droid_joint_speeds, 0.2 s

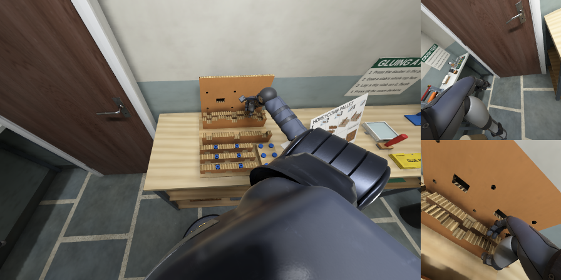R joints -9 44 23 96 30 -67 24, 445 -585 145, 0 0 -100, 82 -57 0, 40, tips 15 19 124, 24 74 125, 6 74 125, -10 41 66, -21 39 60. L joints 41 108 -66 131 54 -33 49, 380 420 257, 0 0 -100, -100 0 0, 96, tips 15 12 123, 21 -106 124, 4 -106 125, -13 -107 122, -28 -104 102. Torso joints 874. Base. Head -38 55. Camera 107 -44 724, 45 -35 -82, -61 -79 0

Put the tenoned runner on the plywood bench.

[0.13, -0.05, -0.15, -0.28, -0.06, 0.20, -0.07, 0.59, 0.000, 0.000, 0.000, 0.000, 0.000, 0.000, 0.000, 0.000, 0.000, 0.000, 0.000, 0.000, 0.000, 0.000, 0.000, 0.00, -0.01, 0.01, 0.00, 0.00, -0.02, 0.00, 0.00, 0.000, 0.000, 0.000, 0.000, 0.000, 0.000, 0.000, 0.000, 0.000, 0.000, 0.000, 0.000, 0.000, 0.000, 0.000, 0.000, 0.000, 0.000, 0.00, 0.00, 0.00]
